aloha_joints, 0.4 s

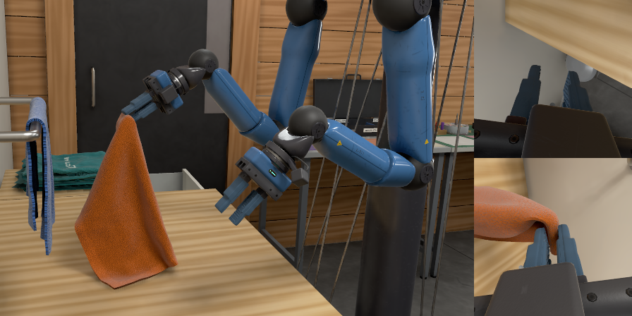R joints -14 5 130 -3 -78 -88, 575 -103 1177, 83 16 -53, 52 10 85, 13. L joints 11 -19 137 8 -76 -100, 441 257 1048, 68 0 -73, -73 0 -68, 29. Torso joints 787. Base. Camera 758 1178 1384, -33 -92 -23, -94 33 4
[0.196, -0.336, 2.392, 0.138, -1.320, -1.750, 0.31, -0.245, 0.094, 2.277, -0.050, -1.360, -1.533, 0.14, 0.787, 0.000, 0.000, 0.000]

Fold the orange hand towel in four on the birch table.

[0.195, -0.336, 2.392, 0.138, -1.320, -1.750, 0.31, -0.144, 0.156, 2.387, -0.060, -1.481, -1.535, 0.07, 0.787, 0.000, 0.000, 0.000]
